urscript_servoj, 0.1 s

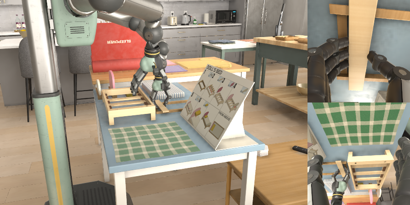R joints 111 87 -124 140 -69 0 -39, 314 -301 227, 1 26 -97, -100 1 0, 126, tips 0 -75 145, 23 74 147, 0 74 147, -23 74 147. L joints 73 15 -111 85 -63 -15 -23, 466 58 26, 0 0 -100, 100 -4 0, 29, tips 0 23 144, 23 -23 146, 0 -23 146, -23 -23 146. Torso joints 803. Base. Camera 15 -1417 534, 26 92 -31, 96 -28 -3
servoj([1.9457, 1.5196, -2.1657, 2.4359, -1.2025, 0.0020, -0.6745]) # right
rq_move(0) # right
set_thumb([0.000, -0.075, 0.145]) # right
set_index([0.023, 0.074, 0.147]) # right
set_middle([0.000, 0.074, 0.147]) # right
set_ring([-0.023, 0.074, 0.147]) # right
servoj([1.2729, 0.2701, -1.9394, 1.4882, -1.0998, -0.2552, -0.3988]) # left
rq_move(196) # left
set_thumb([0.000, 0.023, 0.144]) # left
set_index([0.023, -0.023, 0.146]) # left
set_middle([0.000, -0.023, 0.146]) # left
set_ring([-0.023, -0.023, 0.146]) # left
set_torso([0.803])
set_base([0.000, 0.000, 0.0000])

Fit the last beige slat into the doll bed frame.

servoj([1.2945, 0.2813, -1.9245, 1.5236, -1.1270, -0.2504, -0.3761]) # left
rq_move(226) # left
set_thumb([0.000, -0.002, 0.133]) # left
set_index([0.023, -0.009, 0.142]) # left
set_middle([0.000, -0.010, 0.142]) # left
set_ring([-0.023, -0.009, 0.142]) # left
set_base([0.000, 0.000, -0.0001])
